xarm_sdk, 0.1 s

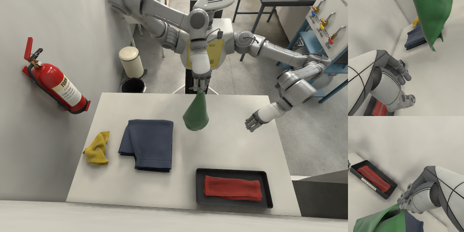R 562 -41 389, 14 1 -99, 98 12 14, 0, tips 18 46 135, 26 52 135, 9 55 137, -11 51 132. L 617 225 193, 5 -10 -99, -47 88 -11, 32, tips 15 -27 134, 25 -75 135, 7 -75 135, -12 -75 131. Base. Camera 991 -107 919, -48 -7 -87, -6 100 -4
right.set_servo_cartesian([562.0, -41.5, 388.7, 171.9, 0.2, 97.2])
right.set_gripper_position(0)
right.move_thumb(17.7, 46.1, 135.3)
right.move_index(25.6, 52.4, 135.2)
right.move_middle(8.7, 54.7, 136.7)
right.move_ring(-11.1, 51.2, 131.6)
left.set_servo_cartesian([617.0, 224.9, 192.6, -173.8, 0.0, -151.7])
left.set_gripper_position(261)
left.move_thumb(14.6, -26.7, 134.0)
left.move_index(25.1, -74.6, 135.4)
left.move_middle(6.6, -74.8, 135.5)
left.move_ring(-11.7, -75.0, 130.9)
base.move(0.0, 0.0, 0.0)

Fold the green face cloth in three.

right.set_servo_cartesian([562.0, -41.5, 388.8, 172.0, 0.2, 97.2])
right.move_thumb(21.6, 77.9, 120.4)
right.move_index(20.0, 35.2, 127.5)
right.move_middle(5.9, 43.3, 130.9)
right.move_ring(-11.1, 51.6, 131.2)
left.set_servo_cartesian([617.1, 225.0, 192.6, -173.8, 0.0, -151.7])
left.set_gripper_position(260)
left.move_thumb(14.5, -26.8, 134.0)
left.move_index(25.2, -75.1, 135.1)
left.move_middle(6.5, -75.4, 135.2)
base.move(0.0, 0.1, 0.0)
